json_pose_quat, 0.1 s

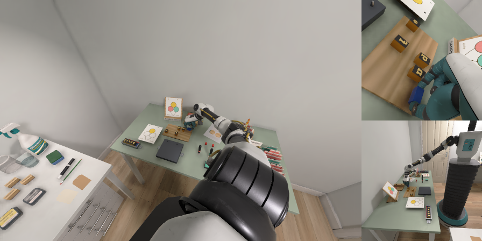R 388 -599 837, 0 0 -100, 94 35 0, 12, tips 15 27 124, 16 65 125, 7 44 72, -10 40 63, -21 39 57. Base. Head -51 44. Camera 45 -71 1531, 45 -56 -70, -78 -63 0
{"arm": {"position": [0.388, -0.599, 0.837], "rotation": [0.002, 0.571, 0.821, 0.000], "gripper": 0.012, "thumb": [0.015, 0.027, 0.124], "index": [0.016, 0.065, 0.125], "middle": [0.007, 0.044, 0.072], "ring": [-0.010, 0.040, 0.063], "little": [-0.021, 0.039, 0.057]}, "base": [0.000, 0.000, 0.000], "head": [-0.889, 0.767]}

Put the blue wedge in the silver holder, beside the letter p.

{"arm": {"position": [0.394, -0.590, 0.862], "rotation": [0.001, 0.591, 0.807, -0.004], "gripper": 0.000, "thumb": [0.016, 0.040, 0.121], "index": [0.017, 0.053, 0.122], "middle": [0.007, 0.044, 0.069], "ring": [-0.010, 0.040, 0.061], "little": [-0.021, 0.039, 0.055]}, "head": [-0.888, 0.767]}
